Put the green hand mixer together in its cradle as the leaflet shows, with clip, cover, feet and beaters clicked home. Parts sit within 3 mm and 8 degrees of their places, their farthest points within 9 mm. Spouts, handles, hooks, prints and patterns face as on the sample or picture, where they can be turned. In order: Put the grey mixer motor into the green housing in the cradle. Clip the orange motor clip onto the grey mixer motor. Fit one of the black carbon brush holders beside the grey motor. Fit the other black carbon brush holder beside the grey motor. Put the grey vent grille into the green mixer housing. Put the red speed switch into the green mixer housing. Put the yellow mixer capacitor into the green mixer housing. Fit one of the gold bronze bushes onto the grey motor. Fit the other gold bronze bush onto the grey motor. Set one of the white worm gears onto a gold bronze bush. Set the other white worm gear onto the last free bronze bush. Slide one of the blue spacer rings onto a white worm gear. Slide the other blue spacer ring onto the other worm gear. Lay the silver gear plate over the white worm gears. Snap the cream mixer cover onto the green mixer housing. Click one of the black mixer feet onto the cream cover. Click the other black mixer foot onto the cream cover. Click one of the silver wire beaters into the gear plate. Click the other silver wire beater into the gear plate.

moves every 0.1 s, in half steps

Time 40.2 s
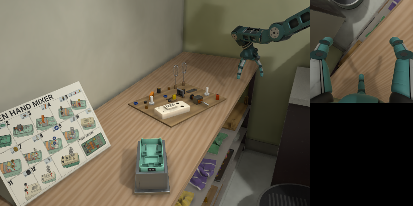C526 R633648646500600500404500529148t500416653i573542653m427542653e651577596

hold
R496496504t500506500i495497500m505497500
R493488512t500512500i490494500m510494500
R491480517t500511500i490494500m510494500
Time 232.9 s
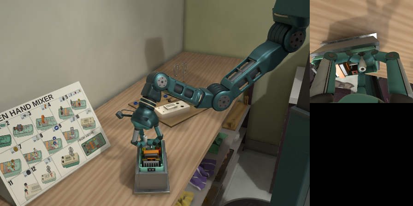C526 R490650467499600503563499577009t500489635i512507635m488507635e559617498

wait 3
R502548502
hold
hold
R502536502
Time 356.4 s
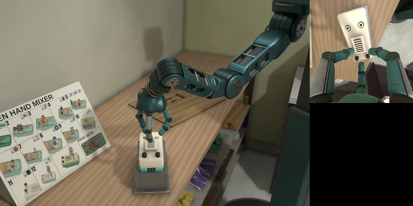C526 R497626450500600500575500434042t500471652i525515652m475515652e560592474

R469490612500512500500t500499500
R475490612500512500500
R481490611500514500500
R485490613500514500500
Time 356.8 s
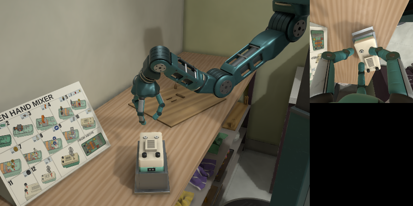C526 R491624476500600499567500426044t500470652i526515652m474515653e556597486

R487492615502514500500
R491494617502512500500
R493494615500512500500
R497494614500514500500
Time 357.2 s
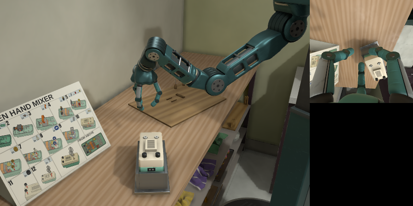C526 R489623497500600499562499421044t500470652i526515652m474515653e554601499

R499492614500514500500
R503494614502514500500
R505496614502514500500
R507496614500514500500
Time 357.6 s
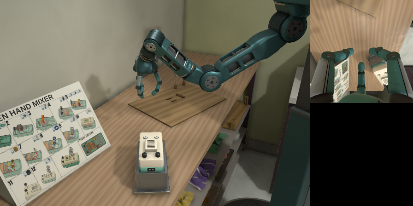C526 R490621524500600500552500415044t500470652i526515652m474515653e552603512

R507494614500514500500
R511494616502514500500
R513496615502514500500
R517498613500514500500
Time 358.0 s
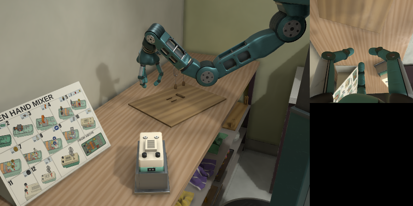C526 R492620548500600500543500410044t500470652i526515652m474515653e552603525

R521496613500514500500
R525498613502514500500
R527498612502514500500
R529500610500514500500
